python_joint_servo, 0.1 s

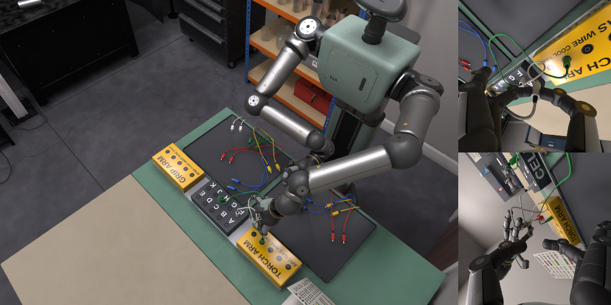R joints 59 5 -97 105 -63 -114 8, 523 78 135, 98 3 -18, -17 49 -85, 23, tips 0 -21 129, 23 100 131, 0 19 130, -23 102 129. L joints 106 20 -125 68 -45 34 16, 687 95 144, 6 -37 -93, 69 69 -23, 8, tips 0 15 129, 23 -78 145, 0 -10 131, -23 -77 145. Torso joints 803. Base. Camera 1116 421 1271, -39 -44 -81, -73 68 -1
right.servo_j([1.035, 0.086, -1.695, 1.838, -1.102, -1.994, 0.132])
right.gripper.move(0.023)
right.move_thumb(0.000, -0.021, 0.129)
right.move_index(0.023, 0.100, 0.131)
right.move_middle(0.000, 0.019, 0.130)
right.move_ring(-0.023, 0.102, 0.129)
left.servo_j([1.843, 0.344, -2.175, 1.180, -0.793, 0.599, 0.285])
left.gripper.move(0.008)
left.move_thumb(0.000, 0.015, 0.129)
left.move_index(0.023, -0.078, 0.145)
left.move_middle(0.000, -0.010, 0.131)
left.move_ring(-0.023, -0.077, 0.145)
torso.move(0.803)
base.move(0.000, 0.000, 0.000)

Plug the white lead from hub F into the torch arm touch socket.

right.servo_j([1.036, 0.084, -1.700, 1.833, -1.102, -1.993, 0.138])
right.move_thumb(0.000, -0.022, 0.129)
right.move_index(0.023, 0.102, 0.129)
right.move_middle(0.000, 0.020, 0.130)
right.move_ring(-0.023, 0.102, 0.130)
left.servo_j([1.824, 0.256, -2.256, 1.075, -0.757, 0.641, 0.022])
left.gripper.move(0.000)
left.move_thumb(0.000, -0.004, 0.116)
left.move_index(0.023, -0.077, 0.145)
left.move_middle(0.000, 0.019, 0.108)
left.move_ring(-0.023, -0.078, 0.145)
torso.move(0.804)
